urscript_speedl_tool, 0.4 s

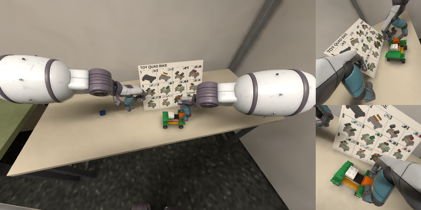R 150 525 350, -6 98 -20, -2 20 98, 14, tips 25 34 134, 26 79 135, 9 56 79. L -119 471 386, 1 100 2, -66 2 -75, 26, tips 24 -26 134, 25 -90 135, 9 -54 93. Base. Head 6 51. Camera 606, 0 77 63, 100 0 0

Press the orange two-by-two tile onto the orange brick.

speedl(in_tool([0.000, -0.006, 0.003, 0.00, 0.00, 0.00]), a=5) # right
rq_move(255) # right
set_thumb([0.000, 0.000, 0.000]) # right
set_index([0.000, 0.000, 0.000]) # right
set_middle([0.000, 0.000, 0.000]) # right
speedl(in_tool([0.000, 0.000, 0.000, 0.00, 0.00, 0.00]), a=5) # left
rq_move(200) # left
set_thumb([0.000, 0.000, 0.000]) # left
set_index([0.000, 0.000, 0.000]) # left
set_middle([0.000, 0.000, 0.000]) # left
set_base([0.000, 0.000, 0.000])
set_head([0.00, 0.00])
